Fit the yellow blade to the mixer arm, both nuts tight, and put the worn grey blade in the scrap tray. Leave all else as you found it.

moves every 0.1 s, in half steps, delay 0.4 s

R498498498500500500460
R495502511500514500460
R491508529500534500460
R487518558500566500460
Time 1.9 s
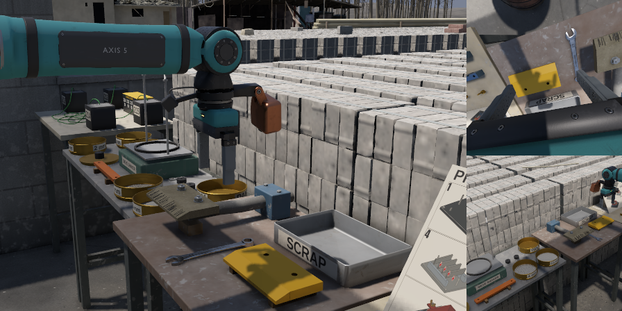C514 R491572492500600500460500591110

R479526583500596500467
R475532601500616500500
R472532608500626500500
R472534610500628500500
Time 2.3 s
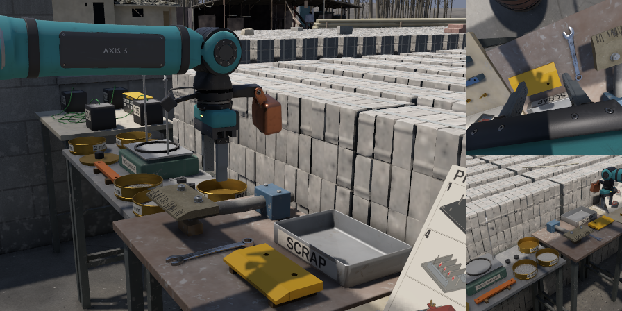C514 R490574497500600500479500598032

R473534612500630500500
R473536612500632500500
R473536614500634500500
R473538612502632500500
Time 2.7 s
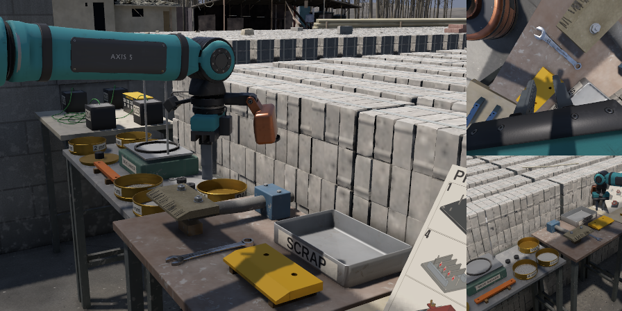C514 R487579514500600500544500590030

R474546608502628500500
R475554596502614500500
R482560571500580500500
R489558544
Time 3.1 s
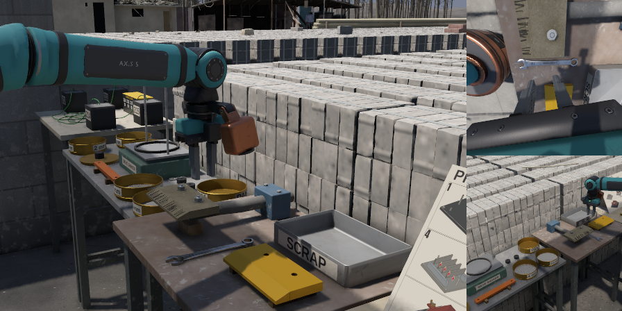C514 R483585530500600499588500547030

R494540517
hold
hold
hold
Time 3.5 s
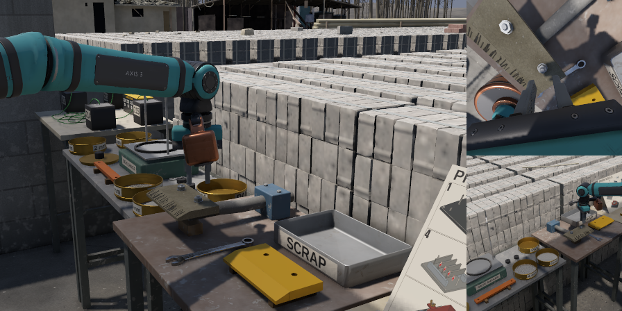C514 R480594543500600499600500498030

hold
hold
hold
R500494496
hold
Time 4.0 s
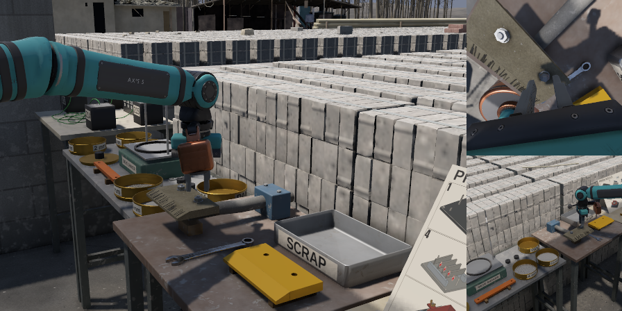C514 R480597544500600500600500497030

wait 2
R498498498
R498506498
R498516498
R500526498
R500530498500498500500
R500526498
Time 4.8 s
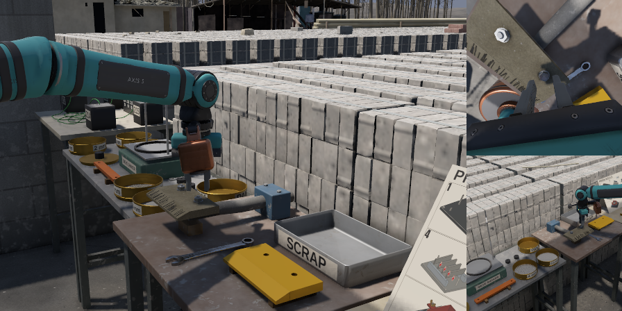C514 R480596544500600500600500497030

R500518498
hold
hold
hold
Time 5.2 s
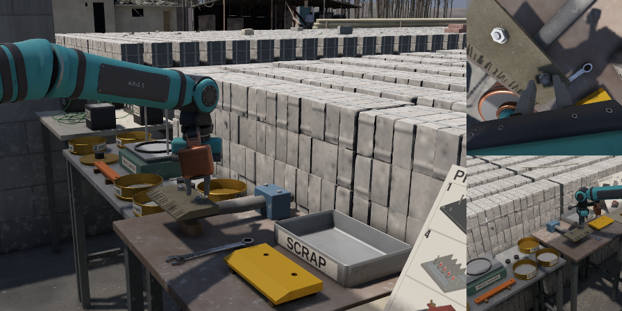C514 R480601544500600499600500497030

R500498496502500500470
hold
hold
hold
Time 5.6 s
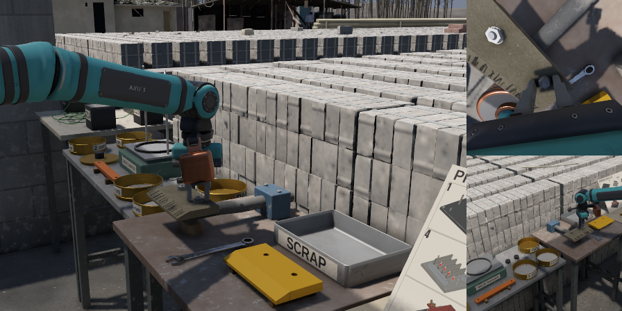C514 R480602544500600499600500498030

hold
hold
R498496496500456500500
R498496496500410500500
R498496496500372500500
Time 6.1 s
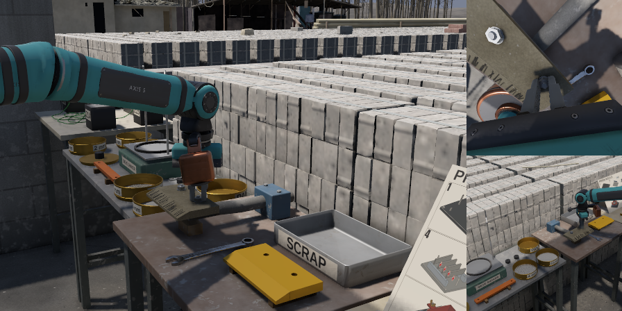C514 R480602544500600500600500497016

R500496496500356500500
R500496496500354500500
R500496496500352500500
R500496496500352500500
R500496496500350500500
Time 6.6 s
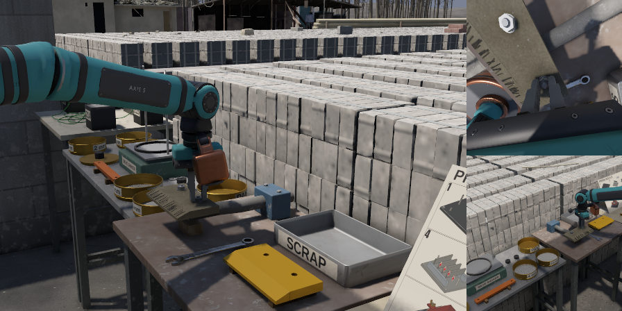C514 R480602544500600500587500549016

R498496496500352500500
R498496496502352500500
R498496496502352500500
R498496496502352500500
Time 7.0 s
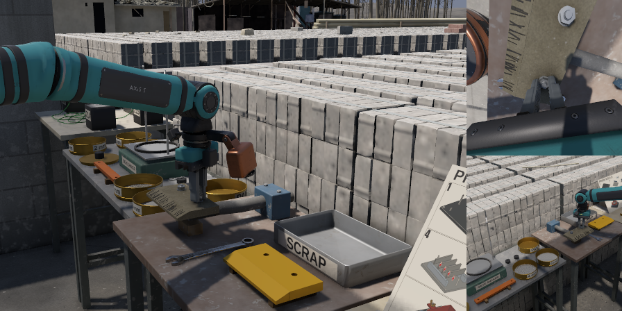C514 R480602544500600500535500594016

R500496496502350500500
R500496496500352500500
R500496496500352500500
R500496496500352500500
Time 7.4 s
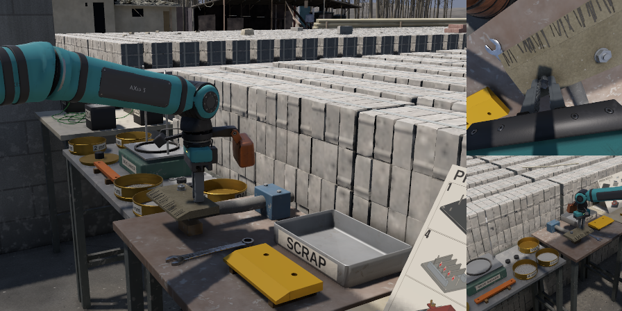C514 R480602544500600500449500586016

R500496496500352500500
R500496496500350500500
R498496496500352500500
R498496496500352500500
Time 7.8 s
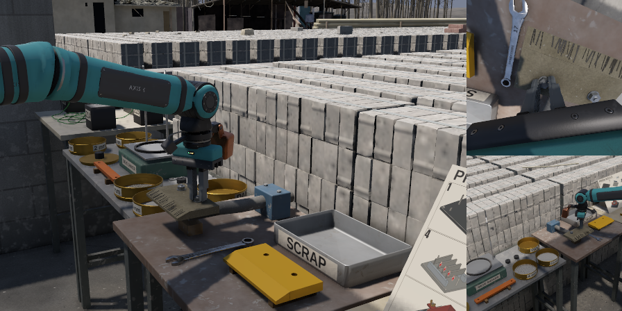C514 R480602544500600500406500533016

R498496496500352500500
R500496496500352500500
R500496496500352500500
R500496496500352500500
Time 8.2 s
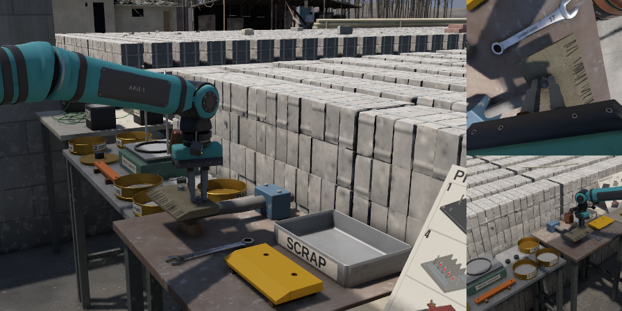C514 R480602544500600500411500455016

R500496496500350500500
R500496496500354500500
R500496496500376500500
R498496496500404500512
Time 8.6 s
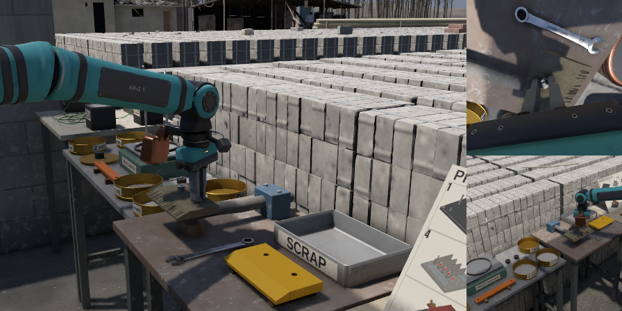C514 R480602544500600500470500405016

R498496496500442500500
R498496496500470500500
R500498498
R500498500500504500500
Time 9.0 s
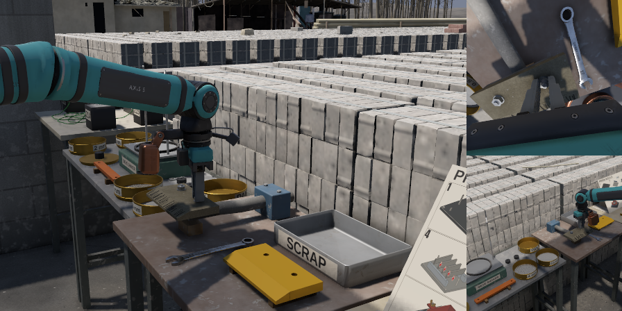C514 R480602544500600500542500409016

R500498498500546500500
R500498498500592500500
R500498498500630500500
R500498498500648500500
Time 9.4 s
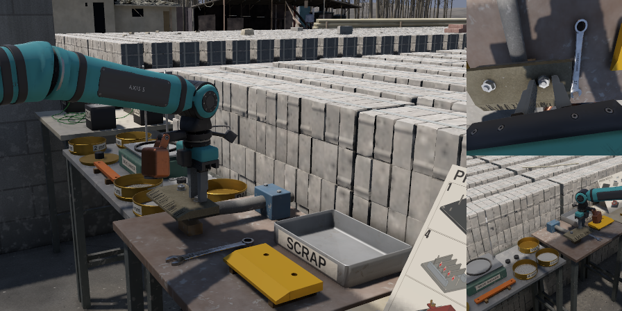C514 R480602544500600500559500419028

R500496498500652500500
R498496496500654500500
R498496496500654500500
R498498498500654500500
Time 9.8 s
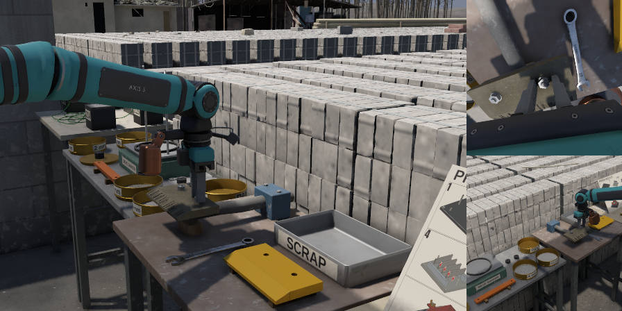C514 R480602544500600500516500401028

R500498498502654500500
R500498498502654498500
R500496498502654498500
R498496496500654500500
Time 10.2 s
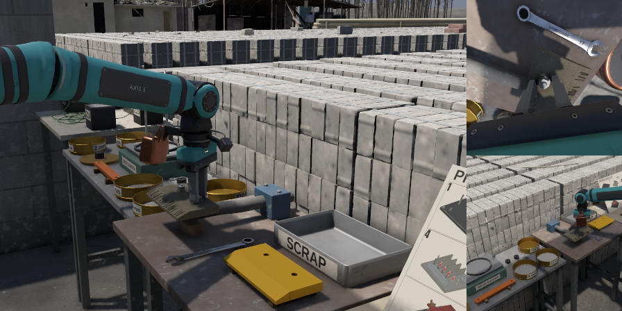C514 R480602544500600499438499422028

R498496498500654500500
R500498498500654500500
R500496498500654500500
R500498498500654498500
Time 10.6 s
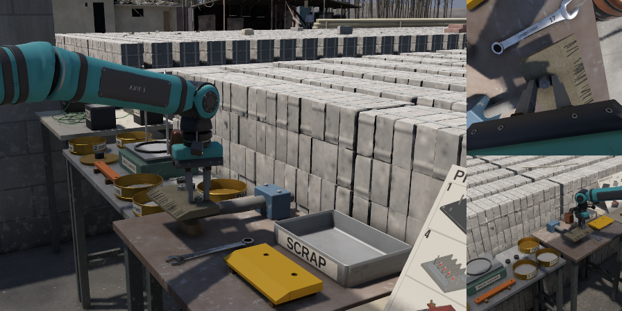C514 R480602544500600500400500493028

R498496498500654498500
R498498498500654498500
R498496498500654500500
R500498496500656500500
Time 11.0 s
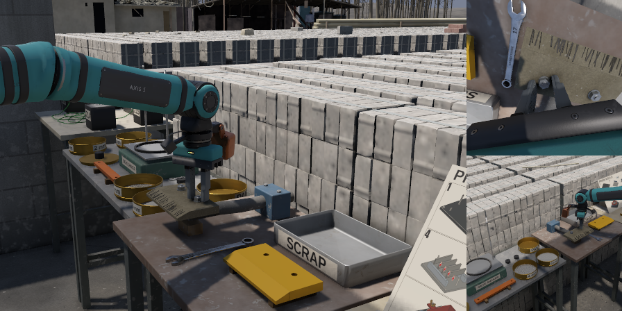C514 R480602544499600500436500577028

R500498496500656500500
R500498498500654500500
R500496498500654500500
R500496498500652500500
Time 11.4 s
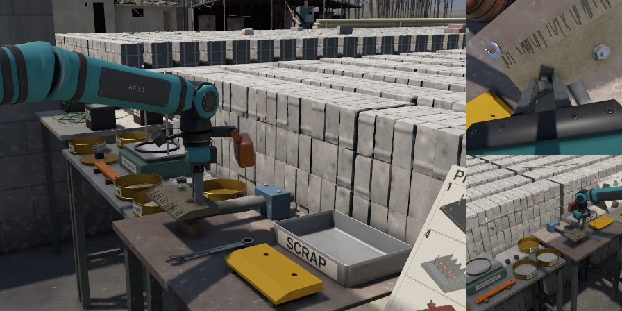C514 R480602544500600500503500600028

R500496498500646500500
R498498498500632500500
R498498498500592500500
R498498498500552500500
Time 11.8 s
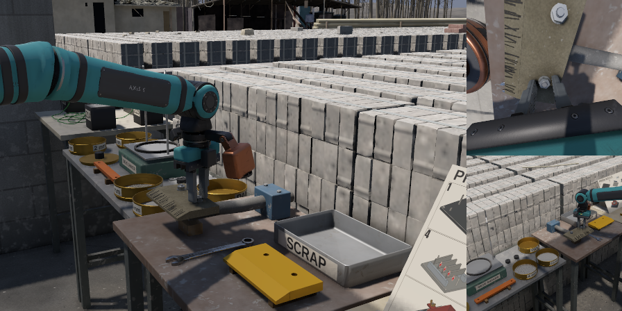C514 R480602544500600500583500556028

hold
R500496496500506500472
hold
hold
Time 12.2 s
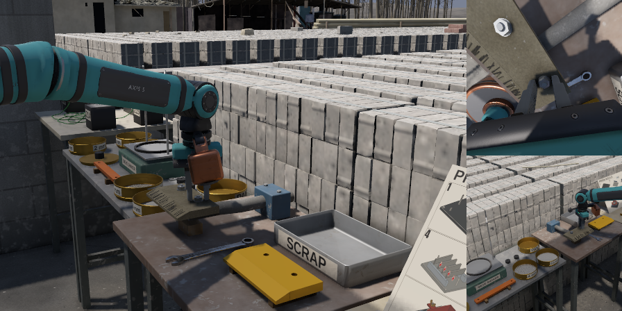C514 R480602544500600500600500501028

hold
hold
hold
R498496498500452500500
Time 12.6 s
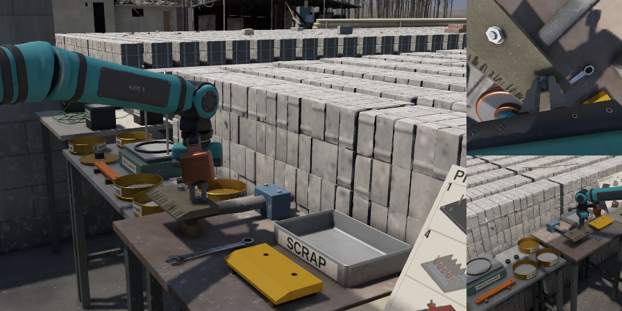C514 R480602544500600500600500498016

R498496498500406500500
R498496498500366500500
R500496496500352500500
R500496496500348500500
R500496496500346500500
R500496496500346500500
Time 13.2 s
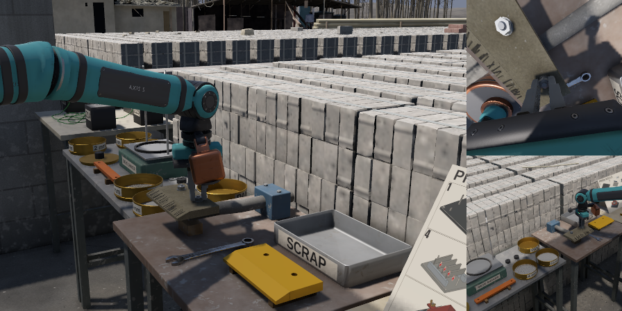C514 R480602544500600500594500534016

R498496496500346500500
R498496496500346500500
R498496496500346500500
R498496496500344500500
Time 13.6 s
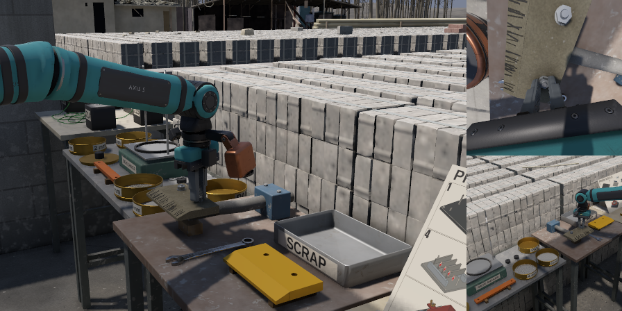C514 R480602544500600500529500596016

R498496496500346500500
R498496496500346500500
R500496496500346500500
R500496496500346500500
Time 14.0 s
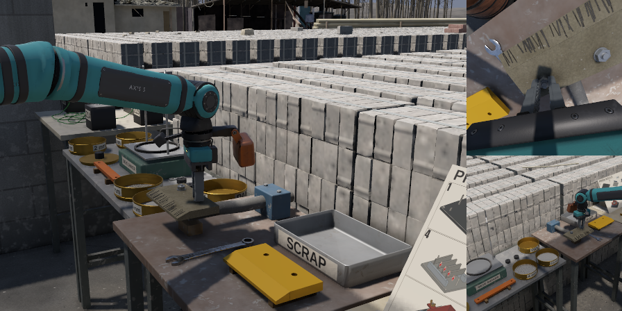C514 R480602544500600500457500590016

R500496496500344500500
R500496496500346500500
R500496496500346500500
R498496496500346500500
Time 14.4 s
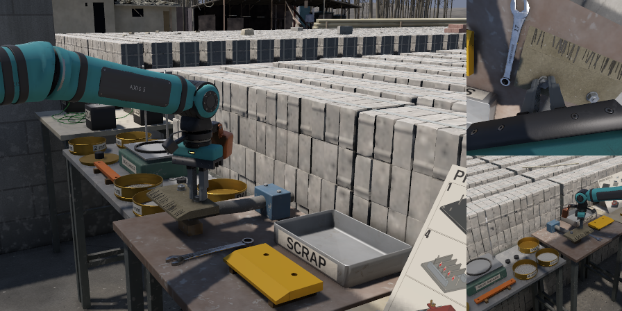C514 R480602544500600500404500529016

R498496496500346500500
R498496496500346500500
R500496496500346500500
R500496496500346500500
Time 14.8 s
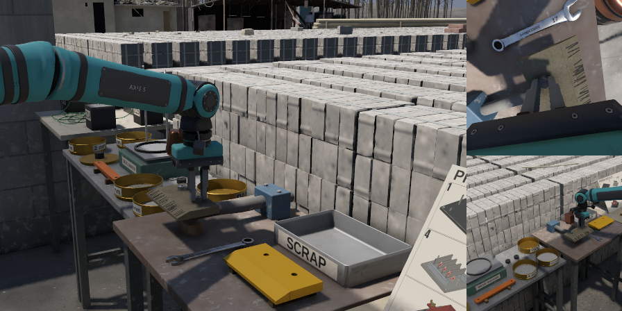C514 R480602544500600500420500440016

R500496496500350500500
R500496496500372500500
R500496496500402500512
R500496496500440500500
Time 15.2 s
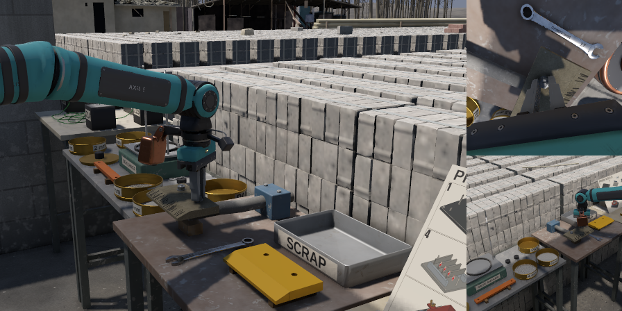C514 R480602544500600500491500400016

hold
hold
R498498500500506500500
R498498498500546500500
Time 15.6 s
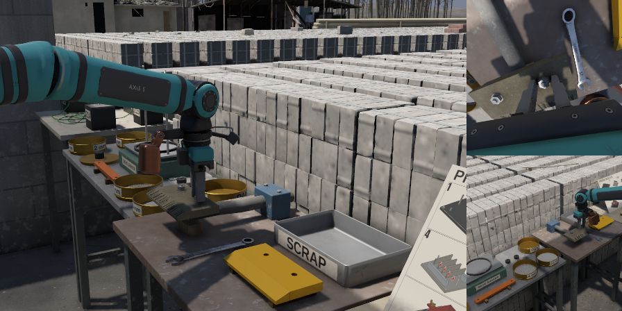C514 R480602543500600500540500408028

R498498498500592500500
R500498498500630500500
R500498498500648500500
R500498498500652500500
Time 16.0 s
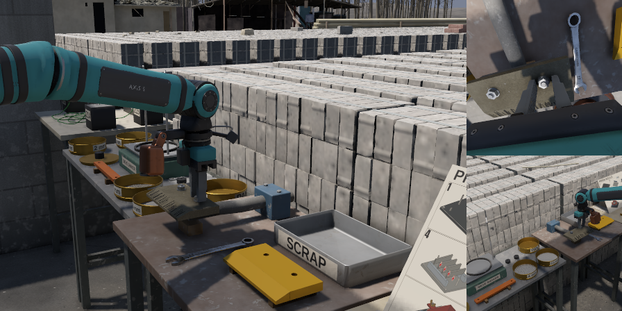C514 R480602544500600500535500406028

R500496498502654500500
R500496496502654500500
R500496496502654500500
R498496496500654500500
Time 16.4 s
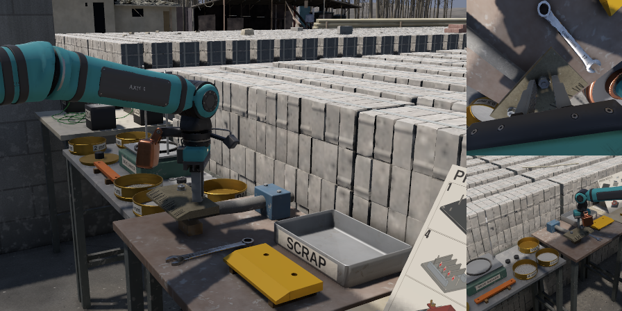C514 R480602544500600499469499405028

R498498498500654500500
R498498498500654500500
R500498498500654498500
R500496498500654498500
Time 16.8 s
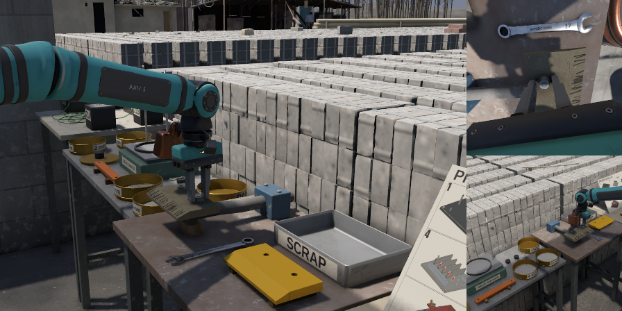C514 R480602544499600500405499469028

R500496498500654498500
R498496498500654500500
R498498498500654500500
R498498498500654500500
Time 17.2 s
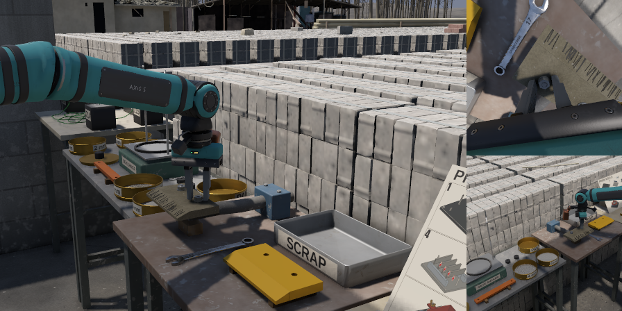C514 R480602544500600500408500540028

R500498498500654498500
R500496498500654498500
R500496496500654500500
R500496498500654500500
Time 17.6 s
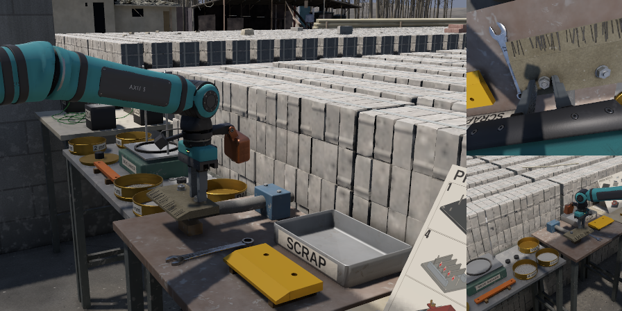C514 R480602544499600500468500595028

R500498498500656500500
R500498498500656500500
R498498498500654500500
R498496496500646500500
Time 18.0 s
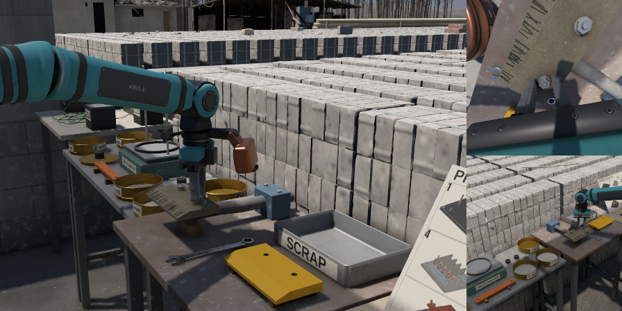C514 R480602544500600500549500587028

R498496498500630500500
R500498498500592500500
R500498498500552502500
hold
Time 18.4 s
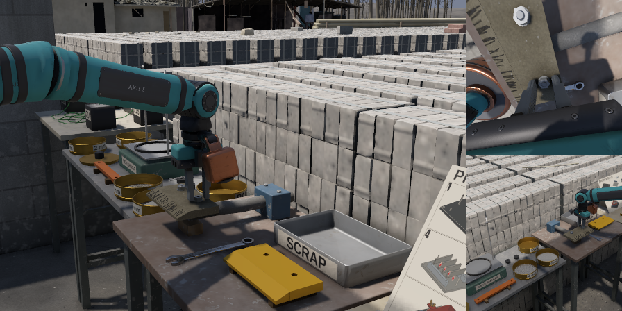C514 R480602544500600500598500522028

R500498496500506502472
R500496498500500500500
hold
hold
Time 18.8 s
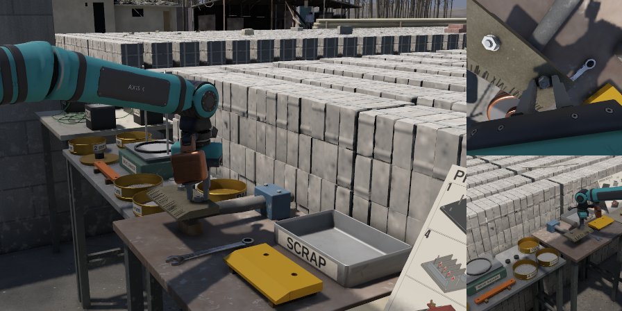C514 R480602544500600500598500482028

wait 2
R500496498500454500500
R500496498500408500500
R500496498500368500500
R498496498500354500500
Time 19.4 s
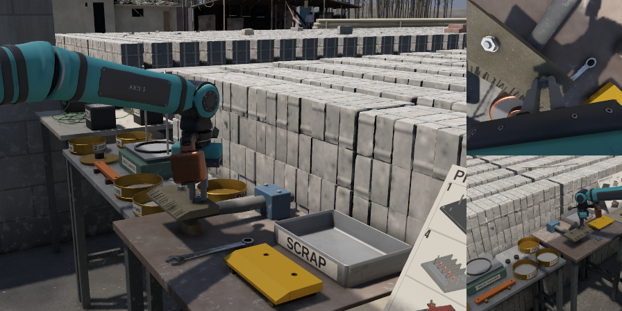C514 R480602544500600500598500482016

R498496498500350500500
R498496498500348500500
R498496498500348500500
R498496498500348500500
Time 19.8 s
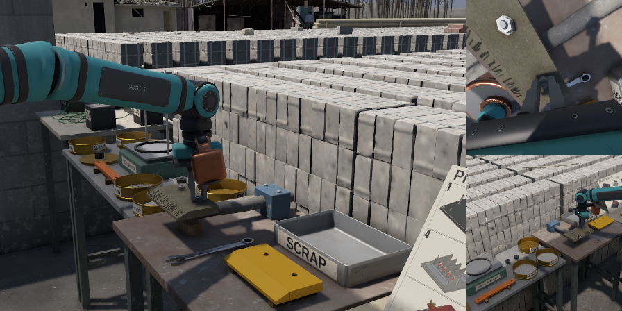C514 R480602544500600500593500537016

R498496496500348500500
R498496496500348500500
R498496496500348500500
R498496496500348500500
